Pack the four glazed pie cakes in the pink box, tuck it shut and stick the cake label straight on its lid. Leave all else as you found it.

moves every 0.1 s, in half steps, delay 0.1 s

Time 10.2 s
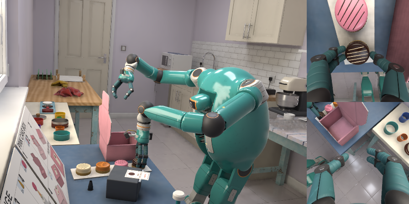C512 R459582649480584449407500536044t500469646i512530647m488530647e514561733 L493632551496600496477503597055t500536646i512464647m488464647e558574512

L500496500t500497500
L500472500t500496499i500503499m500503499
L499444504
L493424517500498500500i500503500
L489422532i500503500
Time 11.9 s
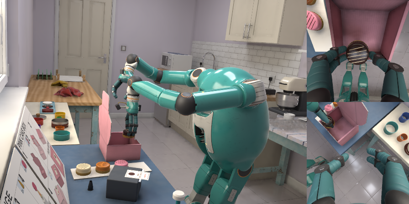C512 R459582649480584449407500536044t500469646i512530647m488530647e514561733 L479611588496600495467503594051t500535645i512466647m488466646e536563542

L500504500t500498500
L500522500m500501500
L500544500
L500558500
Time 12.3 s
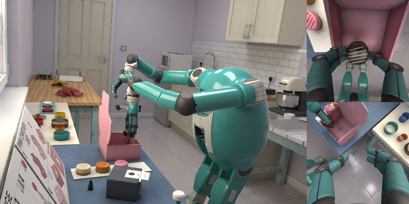C512 R459582649480584449407500536044t500469646i512530647m488530647e514561733 L479613588496600495467503595051t500535645i512466647m488467646e536564541

L499562502t500499500i500501500
L499560502
L500556500m500501500
L500542500m500500501
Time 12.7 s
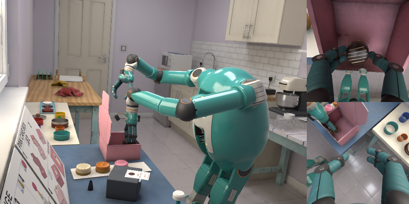C512 R459582649480584449407500536044t500469646i512530647m488530647e514561733 L478626588496600495467503594051t500535645i512466647m488467646e538570542

L500528500t500499500
L500514500m500501500
Lm500501499
hold
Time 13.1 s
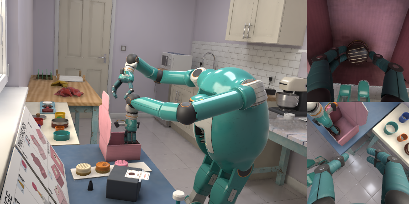C512 R459582649480584449407500536044t500469646i512530647m488530647e514561733 L478632588496600495467503594051t500535645i512466647m488466647e538573543

hold
Lt500499500i500501500
Lt500499500i500499500
Lt500502500i500498500m500498500
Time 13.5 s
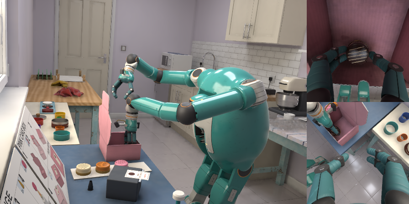C512 R459582649480584449407500536044t500469646i512530647m488530647e514561733 L478633588496600495467503594051t500535645i512466647m488466646e538573543

Lt500503500i500497500m500497500
Lt500505500i500496500m500495500
Lt500506500i500494500m500494500
hold
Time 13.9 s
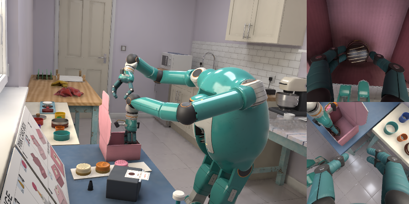C512 R459582649480584449407500536044t500469646i512530647m488530647e514561733 L478632588496600495467503594057t500538645i512463647m488464646e538573543

Li500497500
Li500499500
hold
L500484500
L500454500
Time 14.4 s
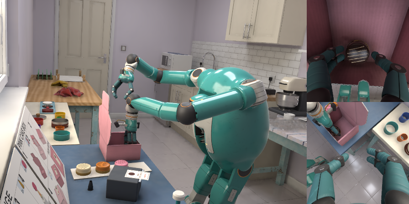C512 R459582649480584449407500536044t500469646i512530647m488530647e514561733 L478632588496600495467503594065t500542645i512459647m488459646e538573543

L501422498e496468493
L502404494e494460490
L508418471502506501500
L518458432504512501500
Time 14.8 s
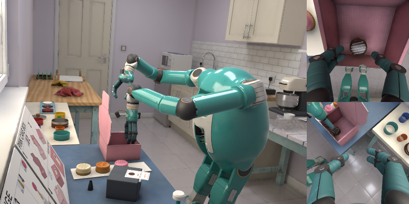C512 R459582649480584449407500536044t500469646i512530647m488530647e514561733 L479617588495600495467503595065t500542645i512459647m488459646e537567541

L524486403506516502500
L525500393508520502500
L520506394508520502500
L514512392506520502500
